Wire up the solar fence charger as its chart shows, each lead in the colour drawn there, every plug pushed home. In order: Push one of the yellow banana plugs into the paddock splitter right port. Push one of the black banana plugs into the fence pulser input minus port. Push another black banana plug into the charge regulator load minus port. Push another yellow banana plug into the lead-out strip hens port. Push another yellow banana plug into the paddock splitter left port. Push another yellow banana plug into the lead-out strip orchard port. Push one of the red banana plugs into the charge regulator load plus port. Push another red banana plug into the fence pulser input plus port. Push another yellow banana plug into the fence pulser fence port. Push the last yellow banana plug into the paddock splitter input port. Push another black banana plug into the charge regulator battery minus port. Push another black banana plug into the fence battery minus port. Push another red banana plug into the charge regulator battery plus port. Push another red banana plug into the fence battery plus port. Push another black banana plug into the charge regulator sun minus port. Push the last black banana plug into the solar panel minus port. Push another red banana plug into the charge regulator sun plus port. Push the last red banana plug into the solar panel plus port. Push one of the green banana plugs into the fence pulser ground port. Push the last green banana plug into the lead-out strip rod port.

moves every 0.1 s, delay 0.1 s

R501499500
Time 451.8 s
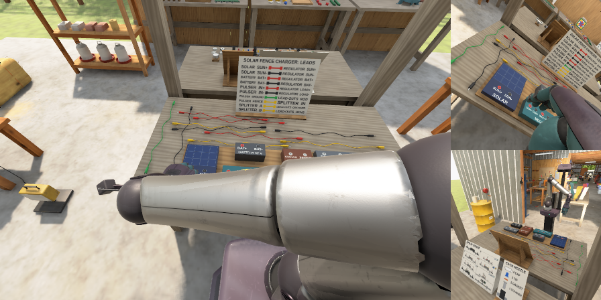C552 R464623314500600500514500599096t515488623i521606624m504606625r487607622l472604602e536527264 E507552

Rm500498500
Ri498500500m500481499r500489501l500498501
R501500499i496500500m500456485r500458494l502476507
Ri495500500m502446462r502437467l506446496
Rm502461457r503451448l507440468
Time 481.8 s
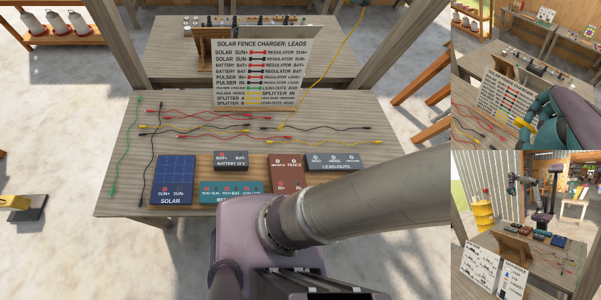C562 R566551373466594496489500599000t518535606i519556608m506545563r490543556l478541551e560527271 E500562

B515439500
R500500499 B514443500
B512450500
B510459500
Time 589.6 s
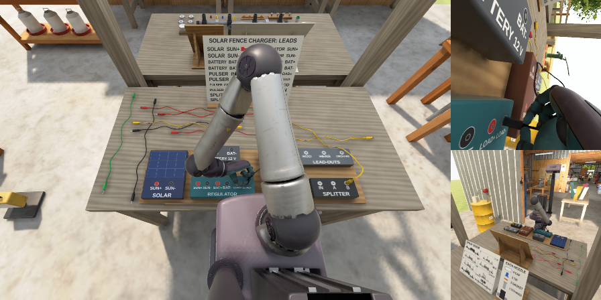C562 R523676313560562449565500576000t517536606i518556610m507544564r490541557l478541552e517569341 E500562

R502509499
R502509499
Rt506524484r500501499
hold
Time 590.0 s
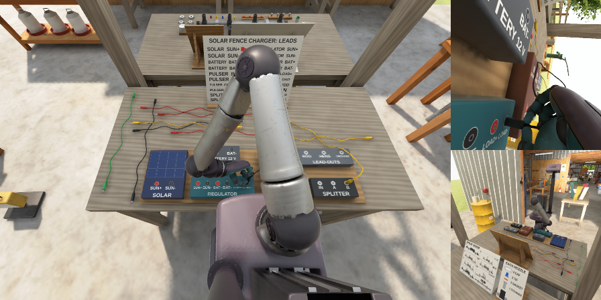C562 R522676313560562450565499576000t516537605i518557610m507545563r490543556l478542551e517569342 E500562

hold
R502507499t505523486
R502505498t504515492i504482486m500499503r500499502l500500501
R503504498t502501499i501498494m500500506r500499503l501498505
R503503498t502491501i499509497m500498508r500498508
R503501499t502490502i499511498m500500505r500499505l501498506
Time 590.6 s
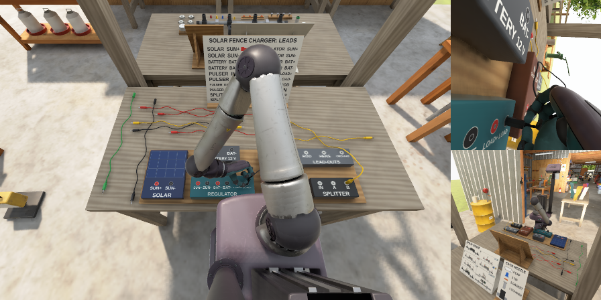C562 R523677313560562450565500576002t516535604i518559607m507544569r490541560l479540555e517569341 E500562

Rt502489503i499511500l500499504
Rt500496502i499504501m500500504r500500503
R501499498t500500501i500500501r500500502
Rt499501500r500500502
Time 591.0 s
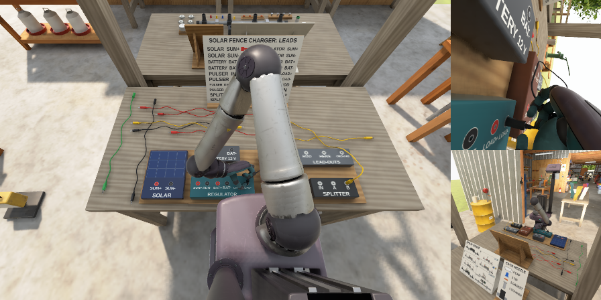C562 R523677312560562449565500576014t518526607i517568608m507543574r490540565l478539559e517569341 E500562

Ri500499500m499501501
Ri500499500
hold
R499497501t500502499i500498499
R494492505t500501500i500499500
R491483508
R491473508
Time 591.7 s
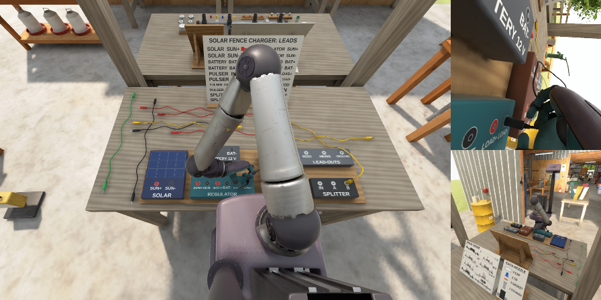C562 R522675313560562449565500576013t517528606i517567608m506544574r490540566l478539559e517567340 E500562

R493459507501500501500
R497445507502499502500
R505443517503499504500
R517454535505498505500
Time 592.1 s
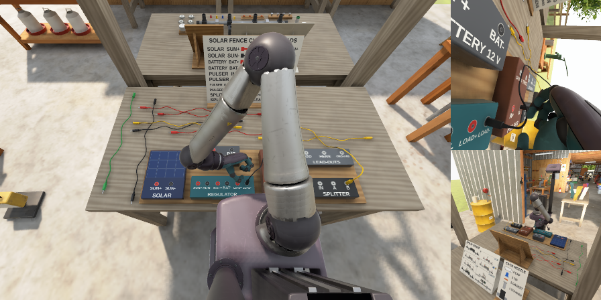C562 R519661316559564450564500577013t517527607i517567608m506544574r490540566l478539559e525553331 E500562

R526470553506498507500
R531482564507498508500
R534490568508498509500
R535494569509497511500
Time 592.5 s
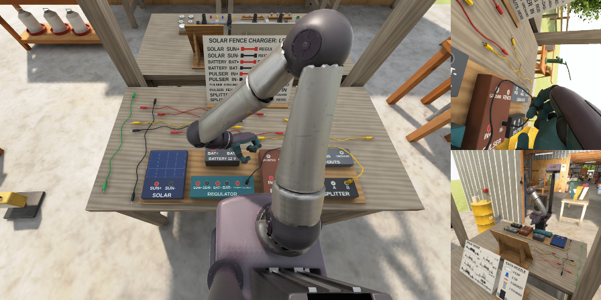C562 R527651334554572456563500578013t517527607i517567608m506544574r490540566l478539559e539543321 E500562

R538497568510496513500
R542497567511496514500e537492482
R546498564512496515500e538493480
R550498561513496516500
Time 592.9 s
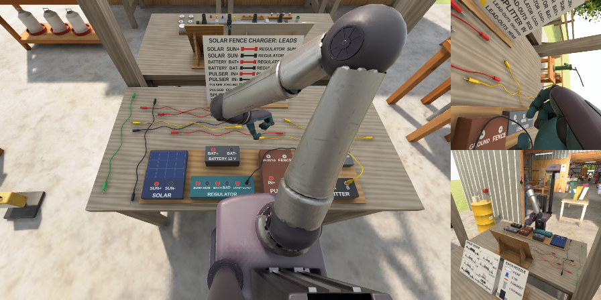C562 R539650358544583466560501580013t517527607i517567608m506544574r490540566l478539559e552540315 E500562

R555498556513496517500
R560498551513495517500
R565500545513496517500
R569502541512496516500
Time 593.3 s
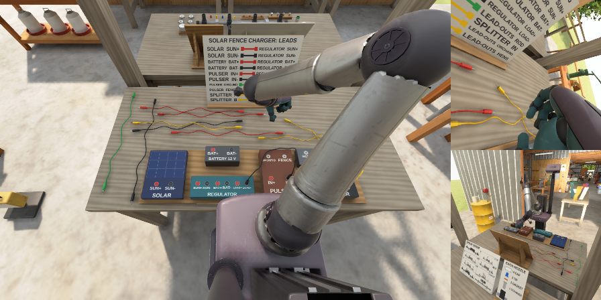C562 R557650377528594480557501582013t517527607i517567608m506544574r490540566l478539559e563539307 E500562

R569510536511496515500
R567521533509496513500
R558538527508497512500e546532510
R545554520507498511500e544540518
